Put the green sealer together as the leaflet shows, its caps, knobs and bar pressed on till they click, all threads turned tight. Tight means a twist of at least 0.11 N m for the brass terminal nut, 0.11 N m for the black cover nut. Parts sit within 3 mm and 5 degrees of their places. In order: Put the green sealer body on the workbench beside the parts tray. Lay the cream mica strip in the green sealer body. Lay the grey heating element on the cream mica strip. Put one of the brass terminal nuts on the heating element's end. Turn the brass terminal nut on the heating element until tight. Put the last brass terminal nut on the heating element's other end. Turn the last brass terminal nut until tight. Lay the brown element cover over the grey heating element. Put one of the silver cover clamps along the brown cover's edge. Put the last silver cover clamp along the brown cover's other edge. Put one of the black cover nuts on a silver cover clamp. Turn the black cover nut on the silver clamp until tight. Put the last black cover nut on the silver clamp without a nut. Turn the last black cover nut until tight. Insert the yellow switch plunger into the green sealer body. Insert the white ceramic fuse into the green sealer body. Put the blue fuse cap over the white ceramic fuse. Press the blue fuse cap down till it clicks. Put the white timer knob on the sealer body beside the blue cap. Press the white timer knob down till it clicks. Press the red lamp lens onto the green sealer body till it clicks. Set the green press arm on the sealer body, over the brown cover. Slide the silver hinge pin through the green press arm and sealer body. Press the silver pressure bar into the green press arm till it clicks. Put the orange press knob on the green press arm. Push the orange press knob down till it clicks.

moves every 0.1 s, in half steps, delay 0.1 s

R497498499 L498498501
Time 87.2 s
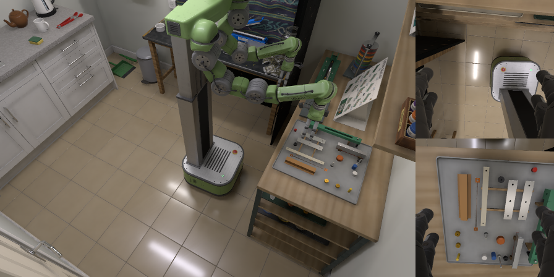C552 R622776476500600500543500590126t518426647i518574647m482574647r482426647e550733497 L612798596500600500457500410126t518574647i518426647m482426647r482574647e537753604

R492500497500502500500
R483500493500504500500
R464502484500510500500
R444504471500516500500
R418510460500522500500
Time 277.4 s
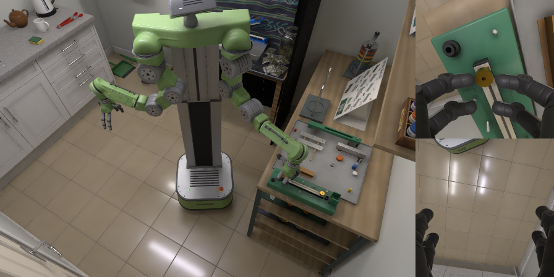C552 R346804521500600500472500404126t518426647i518574647m482574647r482426647e418766509 L592821426500600500554500584022t519519630i518481631m482482630r482518630e544754486

L507498519500378500500r500501501
L503500521500378500500
L499500521500380500500
L495498518500388500500
L497498512500426500500
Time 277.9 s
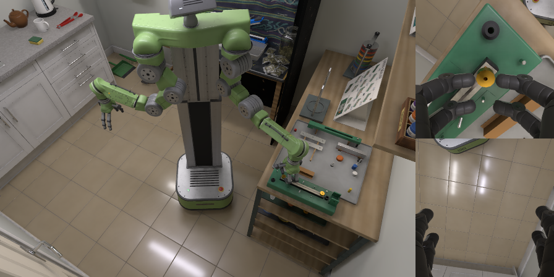C552 R346804521500600500472500404126t518426647i518574647m482574647r482426647e418766509 L592821430500600500456500590022t519519630i518481631m482482631r482519631e543750489

hold
hold
hold
L498500501500496500500t500495500i500505500m500504500r500495500
L499500503500492500500t500492497i500511495m500511495r500489495
L499500503500496500500t500485492i500522487m500522487r500478487
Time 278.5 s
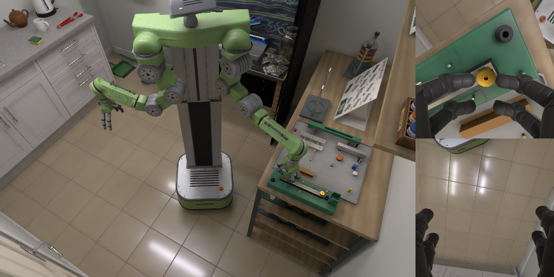C552 R346804521500600500472500404126t518426647i518574647m482574647r482426647e418766509 L592821430500600500449500586018t519518630i518483631m482483631r482517631e543749489

L500498500500512500500t500488493i500518489m500517489r500484489
L503500492500554500500t500486492i500520488m500511494r500489494
L504500485500594500500t500485492i500521488m500511495r500490495
L500500482500614500500t499485491i500522487m500511494r500489494
L498500481500620500500t499486492i500521488m500510495r500490495
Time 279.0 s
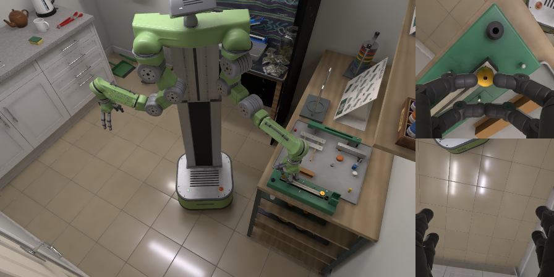C552 R346804521500600500472500404126t518426647i518574647m482574647r482426647e418766509 L593821428500600500502500600016t519516631i518484631m482494626r482507626e544751487

L494500483500620500500t499490494i500516491m500505497r500494497
L491500486498620501500t500492496i500512494m500502500r500498500
L488502488498620501500t501494497i500509496m500499501r500501501
L485502492499620498500t501496497i500507496m500497501r500503501
L484502494499620498500t500497498i500506497m500496501r500504501
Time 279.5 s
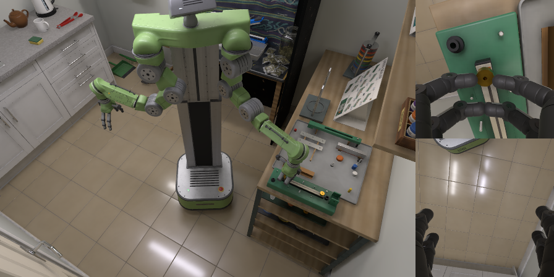C552 R346804521500600500472500404126t518426647i518574647m482574647r482426647e418766509 L590821424500600500589500546016t519516631i518484631m482493627r482508627e544754485

L482502500500620500500i500504498m500496502r500504502
L482500504500620500500t500498500m500496502r500504502
L484502508500620500500t500499500i500503499
L486502511498620501500
L488502512498612501500i500503499
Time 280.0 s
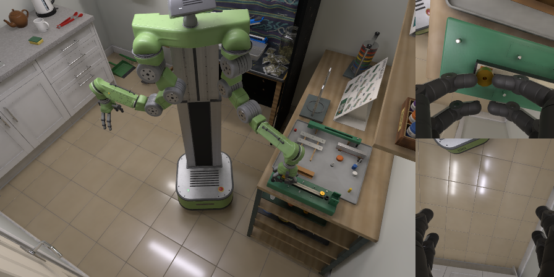C552 R346804521500600500472500404126t518426647i518574647m482574647r482426647e418766509 L586820424500600500588500453016t518515630i518483630m482488629r482512629e541759487

L492504511500576500500t500499500i500502500m500501500r500499500
L498504505500528500500t500501500i500499500m500500499r500500499
L505502497500464500500t500502500m500499500r500501500
L512502492500414500500t500503500i500497500m500498500r500502500
L516500492500388500500t500503500i500497500m500497500r500503500
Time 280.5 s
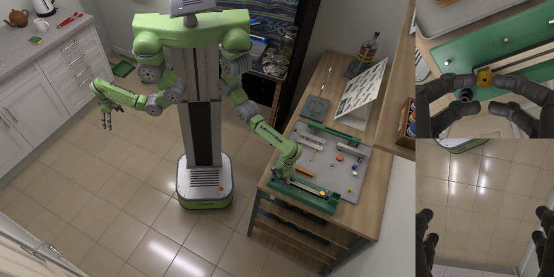C552 R346804521500600500472500404126t518426647i518574647m482574647r482426647e418766509 L585821424500600500580500440019t518517630i518482630m482487629r482513629e541759487

L515500495500392500500t500503500i500497500m500497500r500503500
L510498497500430500500i500498500
Li500499500m500497500r500503500
L501498502498496501500i500501500m500497501r500503501
Li500502500m500497501
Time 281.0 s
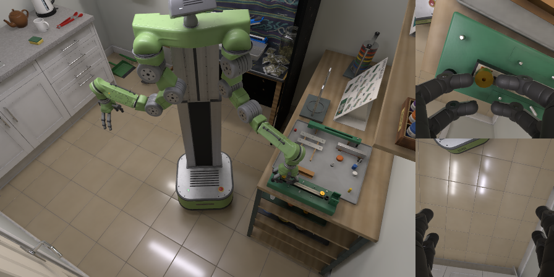C552 R346804521500600500472500404126t518426647i518574647m482574647r482426647e418766509 L588821423500600500599500488024t518520630i518479630m482484629r482517629e543757486

hold
Lt500501501i500499500m500497501r500503501
L499502503
L499506503500502500500i500499500
L499506503
hold
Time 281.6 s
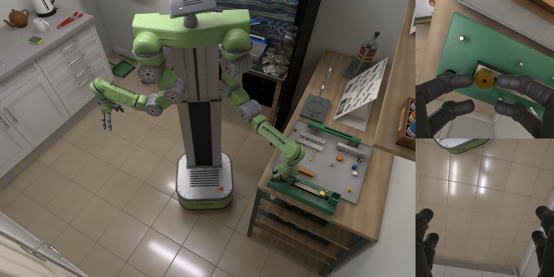C552 R346804521500600500472500404126t518426647i518574647m482574647r482426647e418766509 L587822424500600500599500487025t518521631i518480630m482480631r482520630e543757486

hold
Lt500496500i500503500m500503500r500497500
Lt500494500i500505500m500505500r500495500
Lm500505500
Lt500496500i500502500m500505500r500495500
Lt500502499i500499500m500505500r500495500
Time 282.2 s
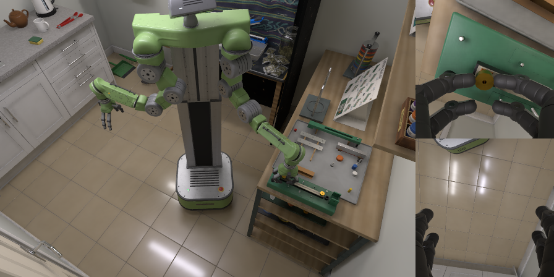C552 R346804521500600500472500404126t518426647i518574647m482574647r482426647e418766509 L587822424500600500599500487018t518516631i518482631m482484631r482516631e543757486

Lm500505500r500495500
Lm500505500r500495500
Lt500501500m500505500r500495500
Lm500505500r500495500
Lm500505500r500495500
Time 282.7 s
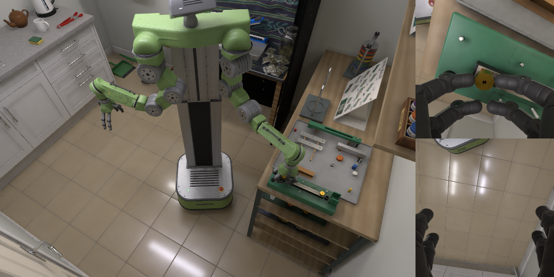C552 R346804521500600500472500404126t518426647i518574647m482574647r482426647e418766509 L587822424500600500599500487021t518518630i518481631m482491631r482509631e543757486

Lt500493498i500508496m500507496r500493496
Lt500481490i500525484m500522482r500478482
Lt500495500i500500501m500502500r500497500
Lt500490495i500515493m500515491r500485491
Lt500481486i500529478m500528476r500473477
